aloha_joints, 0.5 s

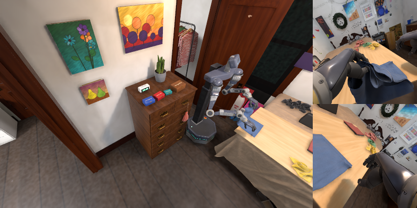R joints 44 41 -75 92 26 -48 17, 585 -94 139, 28 12 -95, 88 37 31, 50, tips 15 14 124, 21 79 125, 4 79 125, -12 80 122, -27 82 109. L joints -56 -12 52 130 15 -56 15, 457 142 228, 44 -31 -84, -89 -5 -45, 0, tips 17 -43 122, 27 -57 126, 4 -58 125, -13 -52 122, -28 -53 109. Torso joints 603. Base. Camera 694 -1477 1380, -59 41 -69, 57 82 0
[-0.978, -0.205, 0.916, 2.274, 0.266, -0.979, 0.266, 0.00, 0.017, -0.043, 0.122, 0.027, -0.057, 0.126, 0.004, -0.058, 0.125, -0.013, -0.052, 0.122, -0.028, -0.053, 0.109, 0.773, 0.707, -1.314, 1.613, 0.448, -0.837, 0.298, 0.52, 0.015, 0.014, 0.124, 0.021, 0.079, 0.125, 0.004, 0.079, 0.125, -0.012, 0.080, 0.122, -0.027, 0.082, 0.109, 0.603, 0.000, 0.000, 0.000]

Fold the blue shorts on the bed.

[-0.798, 0.389, 1.017, 2.005, 0.222, -1.370, -0.201, 0.00, 0.020, -0.073, 0.106, 0.020, -0.037, 0.117, 0.004, -0.049, 0.121, -0.013, -0.052, 0.122, -0.028, -0.054, 0.109, 0.774, 0.707, -1.315, 1.614, 0.448, -0.838, 0.299, 0.52, 0.015, 0.014, 0.124, 0.021, 0.079, 0.125, 0.004, 0.079, 0.125, -0.012, 0.080, 0.122, -0.027, 0.082, 0.109, 0.603, 0.000, 0.000, 0.000]
